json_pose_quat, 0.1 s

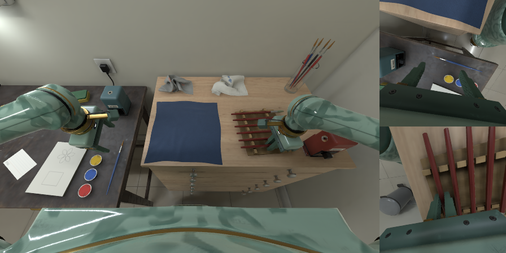R 365 -306 844, -1 0 -100, 100 8 -1, 10. L 365 279 913, 18 0 -98, -98 0 -18, 79. Base. Head 0 58. Camera 143 0 1339, 53 0 -85, 0 -100 0
{"right": {"position": [0.365, -0.306, 0.844], "rotation": [0.004, -0.679, -0.734, 0.003], "gripper": 0.010}, "left": {"position": [0.365, 0.279, 0.913], "rotation": [0.065, -0.704, 0.705, -0.064], "gripper": 0.079}, "base": [0.000, 0.000, 0.000], "head": [0.001, 1.013]}

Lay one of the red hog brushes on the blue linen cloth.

{"right": {"position": [0.366, -0.304, 0.860], "rotation": [0.003, -0.679, -0.734, 0.002], "gripper": 0.008}}
